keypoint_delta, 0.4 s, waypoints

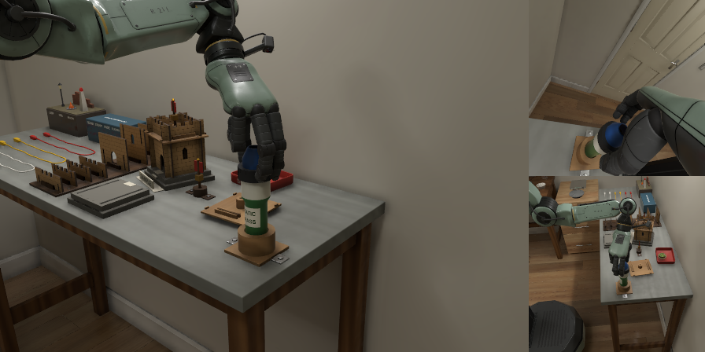R -17 243 736, 0 100 0, 42 0 -91, 72, tips 19 10 149, 30 102 150, 8 101 150, -13 48 74. Base. Camera 405, 0 34 94, 100 1 0

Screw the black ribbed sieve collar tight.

R498472499483500495521500506t501498500i501503500m500503500r500500506 B500500500
